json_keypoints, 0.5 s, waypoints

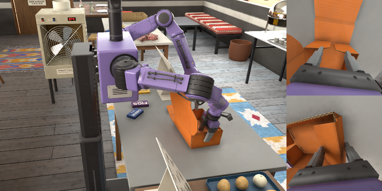R 452 -158 62, -13 23 -96, 7 -97 -24, 65. L 442 56 95, 2 0 -100, 100 5 2, 69. Base. Camera -44 -1211 842, 15 88 -45, 99 -16 1
{"right": {"points": [467.2, -185.4, 178.2, 449.0, -116.4, 72.7, 455.2, -198.8, 52.1]}, "left": {"points": [440.0, 55.5, 215.0, 486.5, 57.9, 95.8, 397.8, 53.6, 94.2]}, "base": [0.0, 0.0, 0.000]}

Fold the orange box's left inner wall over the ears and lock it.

{"right": {"points": [487.3, -168.3, 142.5, 443.3, -139.3, 30.2, 449.2, -201.9, 29.3]}, "left": {"points": [445.0, 57.5, 203.9, 489.6, 59.3, 83.9, 400.0, 55.2, 84.0]}}
